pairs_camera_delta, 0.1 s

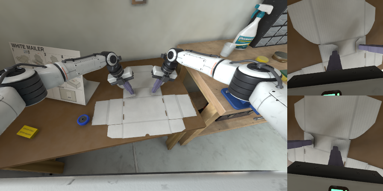R 64 -33 710, -32 59 74, 94 13 31, 0. L -74 -23 703, 32 55 77, 94 -27 -21, 0. Base. Head -1 53. Camera 571, 0 -60 -80

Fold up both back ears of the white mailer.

R: position x=-2 y=-19 z=-26 rotation rx=-0.2 ry=+0.0 rz=-0.1 | L: position x=+2 y=-19 z=-26 rotation rx=+0.0 ry=-0.1 rz=+0.0 grip=+1 | base forward=+0 left=+0 turn_left=+0.0
